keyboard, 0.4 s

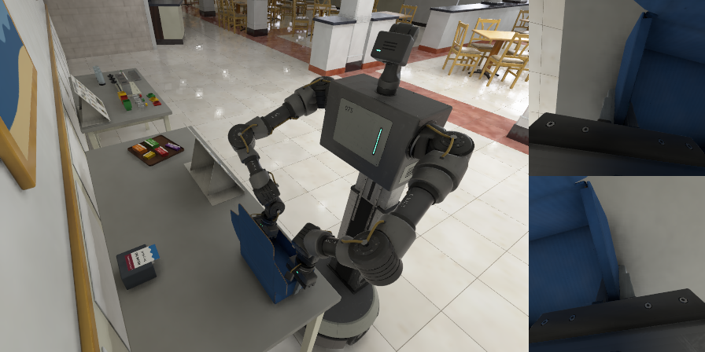R 4 966 767, -25 96 -16, -52 1 85, 9. L 135 958 554, -18 98 -12, -53 1 85, 9. Base. Camera 1764, 2 62 79, 100 -3 0

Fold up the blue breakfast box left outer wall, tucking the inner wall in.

R> x2 L> x9
